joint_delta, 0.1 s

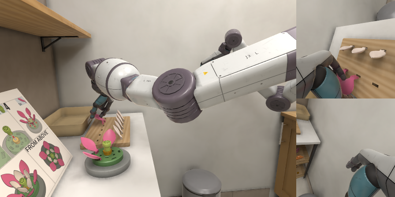R joints 67 20 -25 123 21 -115 35, 684 -113 1022, 0 0 -100, 100 0 0, 119, tips 21 -14 152, 30 130 154, 6 130 155. L joints 84 37 -33 56 60 -74 -74, 945 476 878, 25 39 -88, -42 87 27, 26, tips 21 -27 153, 22 -90 154, 8 -55 79. Torso joints 438. Base. Camera 110 858 1151, 74 -64 -21, -66 -75 -2

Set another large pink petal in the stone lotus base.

R500500500502500499501500t500500500 L483528508572484479582485t501488498i501511498m500500500 B500500500
